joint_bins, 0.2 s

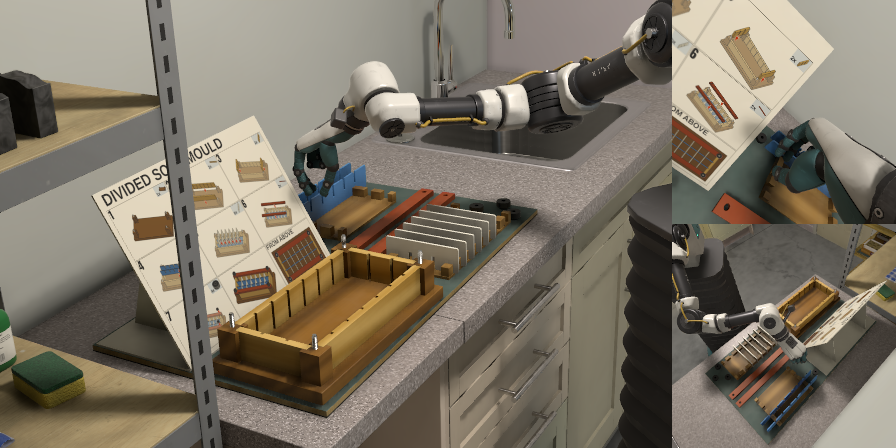R joints 7 58 91 28 -70 51, 450 -613 125, 4 -3 -100, 69 -72 5, 12, tips 15 33 124, 23 60 125, 6 61 125, -10 40 66, -22 39 59. Torso joints 451. Base. Camera 1007 1095 815, -30 -87 -39, -94 35 -6

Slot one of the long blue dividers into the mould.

129 136 101 139 145 120 33 128 128 128 128 128 128 128 128 128 128 128 128 128 128 128 128 128 128 128
